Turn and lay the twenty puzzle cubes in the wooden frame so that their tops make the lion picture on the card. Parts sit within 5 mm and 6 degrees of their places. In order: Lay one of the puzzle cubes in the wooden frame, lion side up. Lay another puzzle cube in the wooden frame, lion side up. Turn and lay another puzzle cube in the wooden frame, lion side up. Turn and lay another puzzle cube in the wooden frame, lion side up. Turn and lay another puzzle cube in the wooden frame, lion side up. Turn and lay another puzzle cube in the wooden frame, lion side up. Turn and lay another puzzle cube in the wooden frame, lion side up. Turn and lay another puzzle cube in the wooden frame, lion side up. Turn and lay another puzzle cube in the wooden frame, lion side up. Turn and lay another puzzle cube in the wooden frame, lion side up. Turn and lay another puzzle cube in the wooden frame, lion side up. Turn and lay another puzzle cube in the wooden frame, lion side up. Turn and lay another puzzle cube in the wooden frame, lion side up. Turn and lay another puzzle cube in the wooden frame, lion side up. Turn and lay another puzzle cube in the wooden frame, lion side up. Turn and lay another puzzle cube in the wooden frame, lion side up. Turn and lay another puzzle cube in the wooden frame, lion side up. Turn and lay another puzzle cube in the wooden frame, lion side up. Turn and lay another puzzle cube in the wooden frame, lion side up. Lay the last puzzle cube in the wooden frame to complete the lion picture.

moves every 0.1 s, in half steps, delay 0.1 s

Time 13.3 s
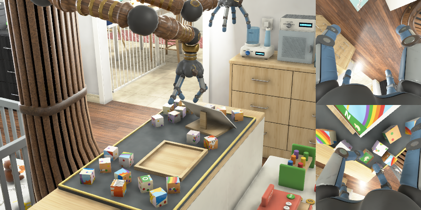C522 R529681714495600494420500560047t500467679i643500660m500533679r356500660e482574633 L598629862500600500460500408195t500610679i610500679m500390679r390500679e536593784

hold
hold
hold
hold
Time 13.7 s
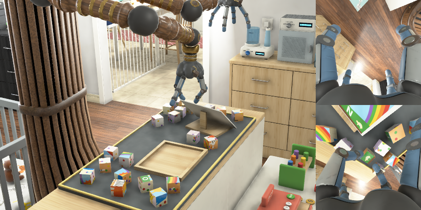C522 R529681713496600495420500560047t500467679i643500660m500533679r357500660e481574632 L598629862500600500460500408195t500610679i610500679m500390679r390500679e536593785

hold
hold
hold
hold
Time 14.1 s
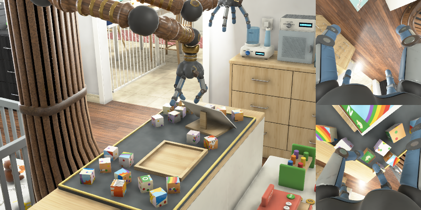C522 R529681713497600495420500560047t500467679i643500660m500533679r357500660e481574632 L598629862500600500460500408195t500610679i610500679m500390679r390500679e536593785

hold
R496498498
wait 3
R498514499500492500500
R497528501500486500500
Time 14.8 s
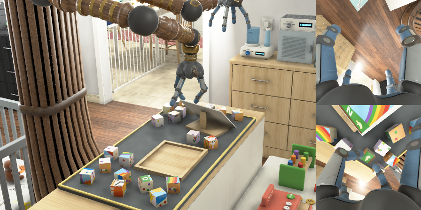C522 R529681713497600495419500559047t500467679i643500660m500533679r356500660e481574632 L598629862500600500460500408195t500610679i610500679m500390679r390500679e536593785

R495530502500490500500
R496522500t500503500i503500498m500497500r498500498
R498512499t500509500m500491500
R498504499t500502499m500498499
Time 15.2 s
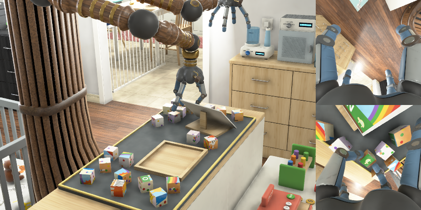C522 R529687714496600495416500554041t500470679i645500659m500531679r357500661e481578634 L598629862500600500460500408195t500610679i610500679m500390679r390500679e536593785

Rt500504499i497500502m500494498r499500499
R496500498t500502498i492500506r501500501
Rt500504499m500494498r502500502
Ri494500505r502500502
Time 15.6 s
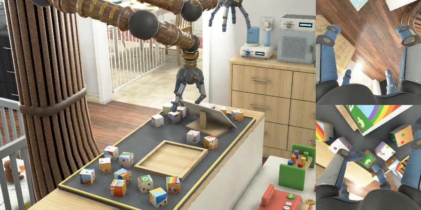C522 R529688714497600495416500554037t500472678i639500663m500528678r359500662e481578634 L598629862500600500460500408195t500610679i610500679m500390679r390500679e536593785

R499494497i496500503
R499476497i495500504r502500501
R497454497500502500500i495500504e504474495
R495430482502514501500e497462477
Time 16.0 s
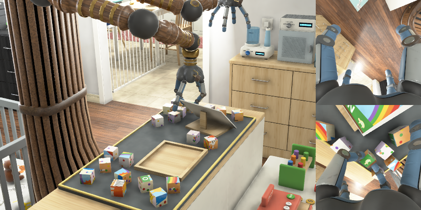C522 R529683713497600495416500555037t500472679i634500667m500528678r365500667e481575633 L598629862500600500460500408195t500610679i610500679m500390679r390500679e536593785

R495414463503530503500e485460456
R495408432506556505500e466464430
R494408405507580508500e446468410
R493408389509590509500e431472401
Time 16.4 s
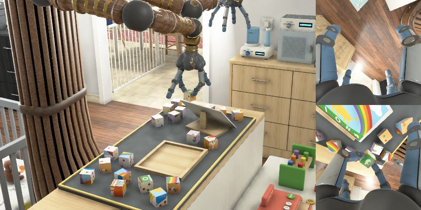C522 R528664700493600501445496583037t500472679i632500669m500528678r367500668e473566617 L598629862500600500460500408195t500610679i610500679m500390679r390500679e536593785

R491410388513592506500e423474404
R491424388514594504500e411480405
R491444388512594503500e405492413
R490470390511594500500e401506423
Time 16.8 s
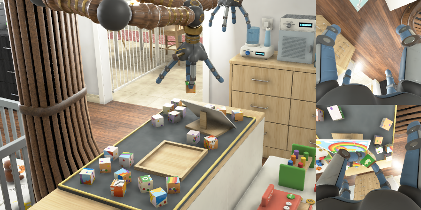C522 R527649679496599513503487599037t500472679i632500669m500528678r367500669e459561600 L598629862500600500460500408195t500610679i610500679m500390679r390500679e536593785

R488492391512594499500e399518433
R488512391511594496500e395524440
R488528391510592493500e401534453
R487546393509592491500e403542463
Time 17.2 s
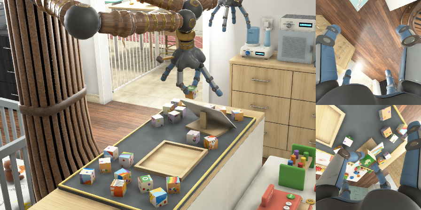C522 R525649653512597519573478565037t500472679i632500669m500528678r367500669e430566582 L598629862500600500460500408195t500610679i610500679m500390679r390500679e536593785

R488556396507592490500
R489562398503592488500
R490562401500592489500
R489562403499592488500e444566503
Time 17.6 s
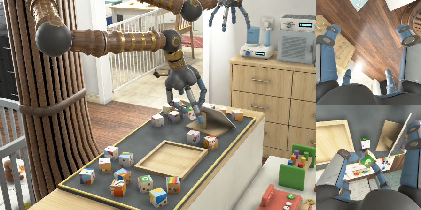C522 R524662629530595508595470501037t500472679i632500669m500528678r368500669e410578578 L598629862500600500460500408195t500610679i610500679m500390679r390500679e536592785

R491560408497586488500
R494548430495566491500
R496534456495544496500
R497518481497522497500
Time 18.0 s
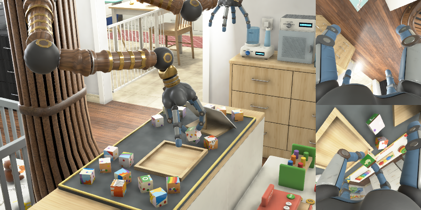C522 R523673613535593490582464455037t500472679i632500669m500528678r368500669e403591580 L598629862500600500460500408195t500610679i610500679m500390679r390500679e536592785

hold
R497498501
Rt500504498m500496499r495500496
hold
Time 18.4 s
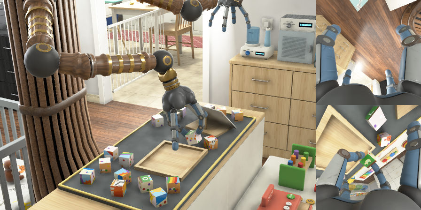C522 R523674612535593488580463453037t500472679i632500669m500528678r368500669e402592581 L598629862500600500460500408195t500610679i610500679m500390679r390500679e536592785

hold
R499498502
R501498503
hold
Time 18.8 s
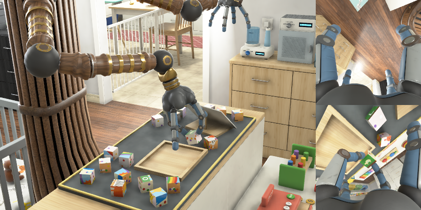C522 R523674612535593488580463453037t500473678i632500669m500529679r367500669e403592581 L598629862500600500460500408195t500610679i610500679m500390679r390500679e536592785

hold
hold
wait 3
R492500503496500498500
R489502506493500497500
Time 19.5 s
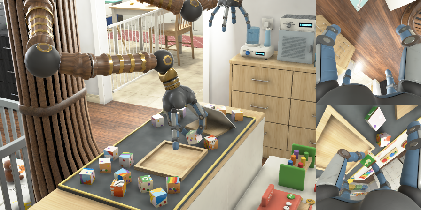C522 R523674612535593488580463453037t500473678i632500669m500529679r367500669e403592581 L598629862500600500460500408195t500610679i610500679m500390679r390500679e536592785

R490508507e507502503
R495516502
R498528499
R500536500
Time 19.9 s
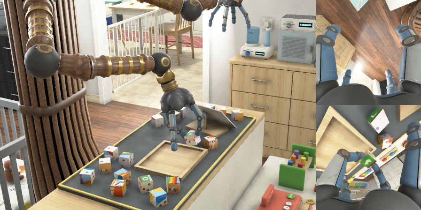C522 R522677613536592485580461454037t500473678i632500669m500529679r367500669e402593581 L598629862500600500460500408195t500610679i610500679m500390679r390500679e536592785

R503534503
R505528504
R503516503
R500508504t500502499m500496498r496500497
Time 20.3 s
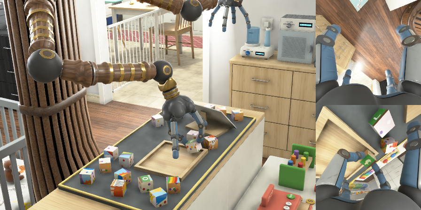C522 R523684614536592485580461454037t500473678i632500669m500529679r367500669e403598584 L598629862500600500460500408195t500610679i610500679m500390679r390500679e536592785

R498502504t500501500m500499500r498500499
R499500502t500499500m500501500r499500500
R500500500t500499500m500502500
R503498499t500498500m500502500
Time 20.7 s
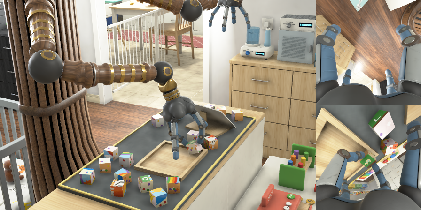C522 R523685614536592485580461454039t500471679i632500669m500530679r367500668e404598584 L598629862500600500460500408195t500610679i610500679m500390679r390500679e536592785

R507498494t500497500m500503500e518492499
R513498491m500503500
R515498491
R512498492t500499500i507500495r493500495
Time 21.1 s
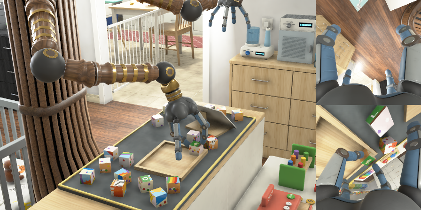C522 R526685613536592485580461454045t500469679i632500669m500533679r368500669e406597584 L598629862500600500460500408195t500610679i610500679m500390679r390500679e536593785

R507498494t500499500i510500492r490500492
R504496495t500499500
hold
hold
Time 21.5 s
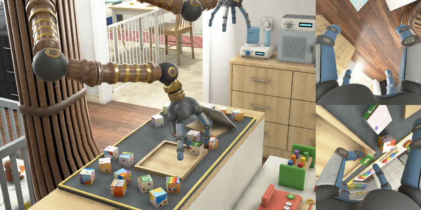C522 R528685612536592485580461454047t500467679i641500661m500533679r361500664e407597584 L598629862500600500460500408195t500610679i610500679m500390679r390500679e536592785

hold
R498476499i501500500
R496456500500498500500
R478460495500486504500
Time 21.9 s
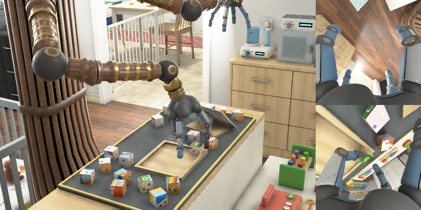C522 R528680612537592485580461455047t500467679i643500660m500533679r361500663e407595583 L598629862500600500460500408195t500610679i610500679m500390679r390500679e536592785

R457478489501470507500r496500497e474452475
R433490483503450512500i501500499r495500496
R414496477503438517500i502500498r495500495
R403498476501430518500i503500497r496500497
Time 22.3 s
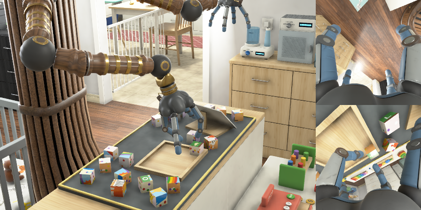C522 R514677609531595497594469484047t500467679i642500661m500533679r357500660e397582577 L598629862500600500460500408195t500610679i610500679m500390679r390500679e536592785

R401498477499426517500i504500496r497500497
R399498476498424519500r496500496e471430482
R392498476495420522500i505500496r498500498e478430486
R388498476491416520500e476434489
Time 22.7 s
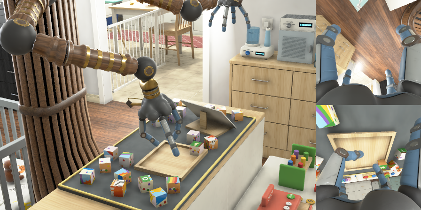C522 R495677605519598507592480533047t500467679i642500661m500533679r355500658e389571573 L597629862500600500460500408195t500610679i610500679m500390679r390500679e536593785

R383504478487414518500e479438493
R381510477484412517500i501500499e480444495
R399514481485426513500e486458498
R429516488490450508500
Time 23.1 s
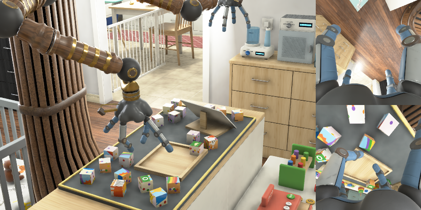C522 R468679599502600502550497586047t500467679i647500657m500533679r354500657e380555572 L597629862500600500460500408195t500610679i610500679m500390679r390500679e536592785

R460512495493472506500
hold
hold
hold
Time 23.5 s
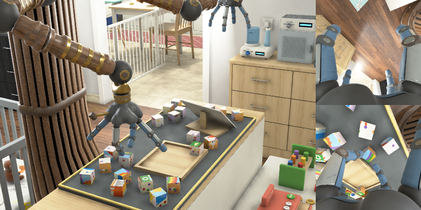C522 R463681598500600499539501592047t500467679i646500657m500533679r354500657e379553571 L598629862500600500460500408195t500610679i610500679m500390679r390500679e536592785

R497498501
hold
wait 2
R498514499501500498500
R498530499501498498500
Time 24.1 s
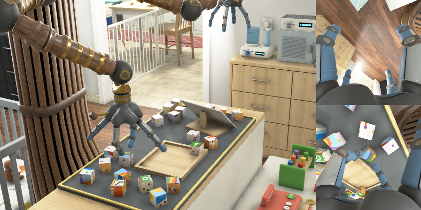C522 R463682598500600500539500592047t500467679i646500657m500533679r354500657e379554572 L598629862500600500460500408195t500610679i610500679m500390679r390500679e536592785

R497530501
R497524501t500502500m500496499
R497514501t500508500m500491499
R499504502t500504500m500497499
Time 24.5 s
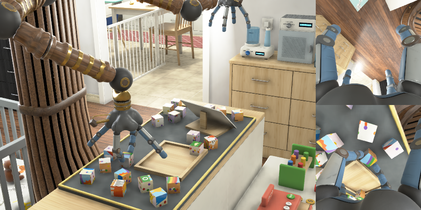C522 R463688598500600500539500592044t500468679i646500657m500532679r354500657e379558572 L598629862500600500460500408195t500610679i610500679m500390679r390500679e536592785

Rt500503499i496500503m500495498r504500504
Ri494500505m500496498r507500506
Rt500503498i492500506m500494498r507500506
Rt500503499i492500506m500495499
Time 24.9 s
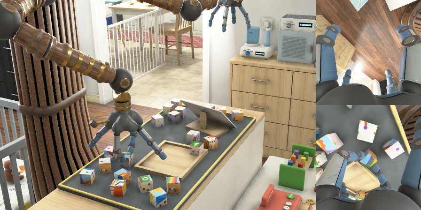C522 R463688598500600500539500592037t500471678i641500662m500528678r360500662e380559572 L598629862500600500460500408195t500610679i610500679m500390679r390500679e536592785

R497494501i493500505r505500504
R497472501i495500504
R502446501i496500503r504500503
R515436505500502500500e514458498
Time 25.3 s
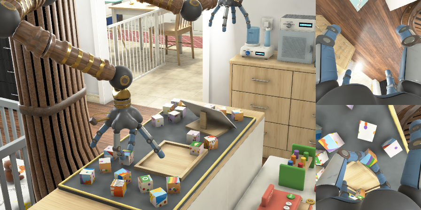C522 R463682598500600500539500592037t500471679i634500667m500528679r364500666e378555572 L598629862500600500460500408195t500610679i610500679m500390679r390500679e536592785

R534440513e534464498
R564462524502504501500e562492499
R591486532500506500500e589518503
R603498535500506500500e604524507
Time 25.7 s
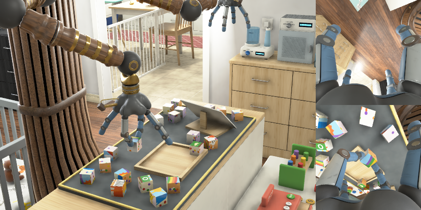C522 R473674602501600500541500591037t500471679i633500668m500528679r365500667e385550571 L597629862500600500460500408195t500610679i610500679m500390679r390500679e536593785

R604500536500506500500e608524514
R604498538500508500500e606526519
R604496538499508497500e603524524
R602500537499506497500e597526528
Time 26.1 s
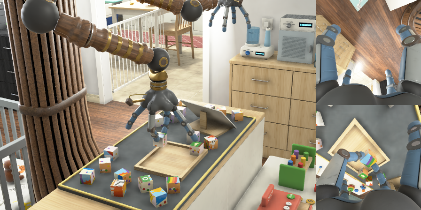C522 R500674610500600500547500588037t500471679i633500668m500528679r365500667e413556575 L598629862500600500460500409195t500610679i610500679m500390679r390500679e536592785

R594504534500506500500e591530532
R573502524e573520528
R545504516499502497500
R521500507
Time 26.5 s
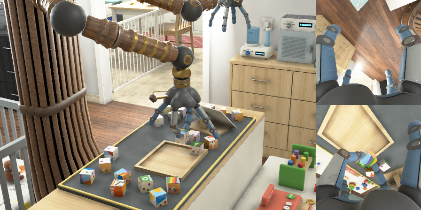C522 R517675616499600500550500587037t500471679i632500668m500528679r365500667e428560581 L598629862500600500460500409195t500610679i610500679m500390679r390500679e536593785

hold
hold
hold
hold
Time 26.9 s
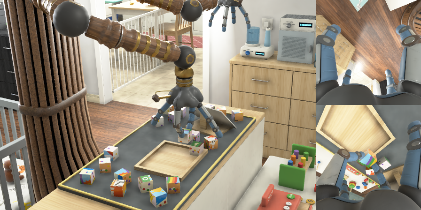C522 R517675616500600500550500587037t500471679i632500668m500528679r365500667e428561581 L597629862500600500460500408195t500610679i610500679m500390679r390500679e536593785

hold
hold
hold
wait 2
R496510500500502500500
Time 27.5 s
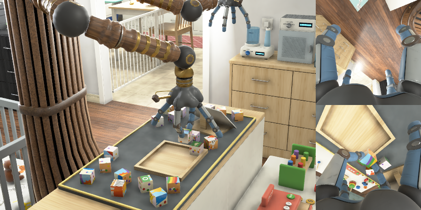C522 R517675616500600500550500587037t500471679i632500668m500528679r365500667e428561581 L598629862500600500460500408195t500610679i610500679m500390679r390500679e536593785

R494522499501502503500
R496534500
R497538501
R502534501
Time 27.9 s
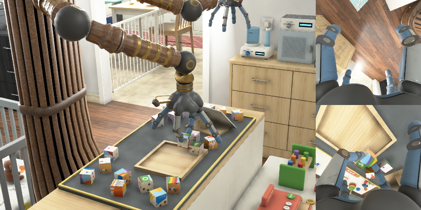C522 R517682616499600501550500586037t500471679i632500668m500528679r365500667e429566582 L598629862500600500460500408195t500610679i610500679m500390679r390500679e536593785

R508526501e518520513
R507516503e521510512
R505508502
hold
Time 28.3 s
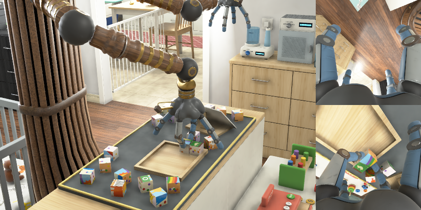C522 R519686616499600501550500586037t500471679i632500668m500528679r365500667e432568583 L598629862500600500460500408195t500610679i610500679m500390679r390500679e536593785

R500500500m500497499r501500500
Rt500501500m500499500
Rt500499500m500501500r499500500
R497498501t500498500m500501500
Rt500498500m500502500
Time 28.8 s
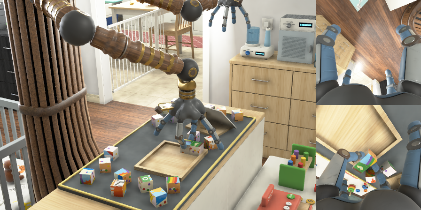C522 R519686616499600501550500586039t500470679i632500668m500528679r365500666e432568583 L598629862500600500460500408195t500610679i610500679m500390679r390500679e536593785

Rt500497500m500503500
Rt500497500i501500499m500504500
Rt500498500i507500495r495500496
Ri510500493r493500494
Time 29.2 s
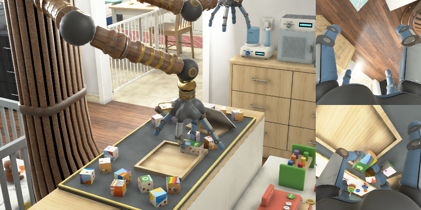C522 R519686617499600501550500586045t500467679i633500668m500532679r365500667e432568583 L598629862500600500460500408195t500610679i610500679m500390679r390500679e536593785

Ri510500492r492500494
Ri507500494r493500494
hold
Ri503500498r498500498
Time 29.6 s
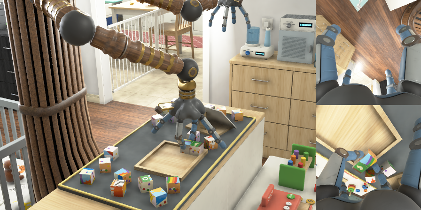C522 R519686617499600501550500586047t500467679i644500659m500533679r356500660e432568583 L598629862500600500460500408195t500610679i610500679m500390679r390500679e536593785

Rr498500498
hold
R498494499r497500497
R498476499
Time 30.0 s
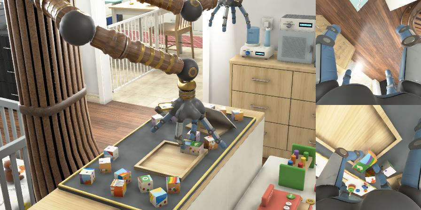C522 R519686617499600501550500586047t500467679i646500658m500533679r357500660e432568583 L598629862500600500460500408195t500610679i610500679m500390679r390500679e536593785

R498454504r496500496
R507442519500496500500
R518438539500494500500e526470510
R535432568500488500500e555466525
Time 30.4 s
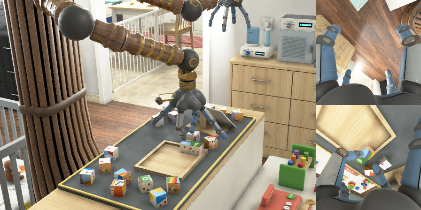C522 R521675621500600500548500588047t500467679i646500658m500533679r357500660e433562583 L597629862500600500460500408195t500610679i610500679m500390679r390500679e536592785

R550428595500484500500e575468538
R556426609500482500500e581472545
R557426613500482500500e584470553
R557436613500482500500e588482564
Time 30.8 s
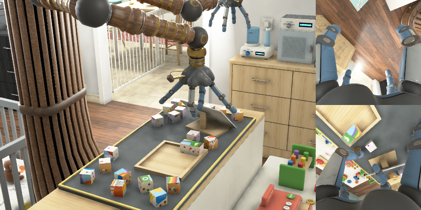C522 R533659643500600500537500593047t500467679i646500658m500533679r357500660e449554592 L598629862500600500460500408195t500610679i610500679m500390679r390500679e536593785

R557454611500482500500e587492570
R556496611500482500500e586514578 Le502506501
R557530611501480498500e584536586
R560556610501480498500e580550595
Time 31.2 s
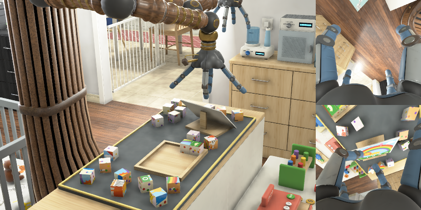C522 R547656668499600500523501597047t500467679i646500658m500533679r357500660e467555608 L598629862500600500460500408195t500610679i610500679m500390679r390500679e536593785

R556578609501482498500e574566604
R555586608501484498500e566568611
R551582602502484496500e556564611
R538566576500486496500e540552592
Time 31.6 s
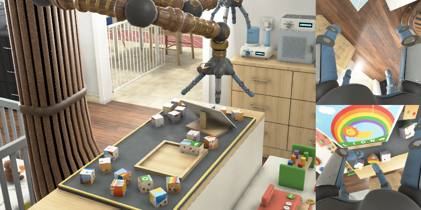C522 R560674692498600500510500600047t500467679i646500658m500533679r357500660e482568632 L598629862500600500460500408195t500610679i610500679m500390679r390500679e536593785

R523546547500492496500e525538566
R509522519
R499508502
hold
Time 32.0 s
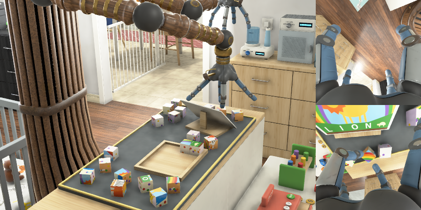C522 R564681698499600500506500600047t500467679i646500658m500533679r357500660e485572640 L598629862500600500460500408195t500610679i610500679m500390679r390500679e536593784

hold
hold
hold
hold
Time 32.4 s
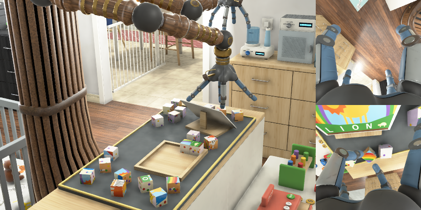C522 R564681698500600500506500600047t500467679i646500658m500533679r357500660e485572639 L598629862500600500460500408195t500610679i610500679m500390679r390500679e536593785

hold
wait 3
R496496498
hold
hold
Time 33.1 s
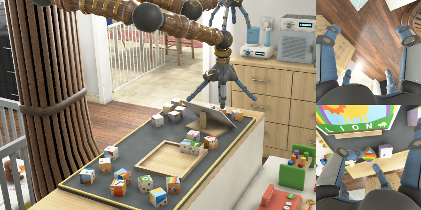C522 R564681698500600500506500600047t500467679i646500658m500533679r357500660e485572639 L598629862500600500460500408195t500610679i610500679m500390679r390500679e536593785

hold
R497514501500498500500
R497530503500496500500
R497532503
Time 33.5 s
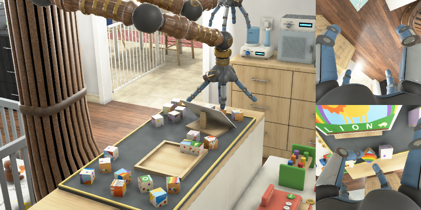C522 R563684699500600500504500600047t500467679i646500658m500533679r357500660e485575640 L598629862500600500460500408195t500610679i610500679m500390679r390500679e536593785

R498524499t500503500m500497500r497500497
R498514499t500509500m500491500
Rt500502499m500498499
Rt500504498i498500502m500494497r499500499
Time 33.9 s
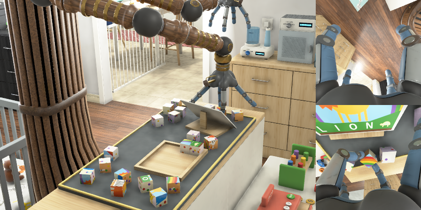C522 R564688699500600500504500600038t500472679i646500658m500529680r357500661e485577642 L598629862500600500460500408195t500610679i610500679m500390679r390500679e536593785

R496498500i495500504m500495497r501500501
Rt500505499i494500505r502500502
Ri495500504m500496499r502500502
R496494498i494500504r502500502
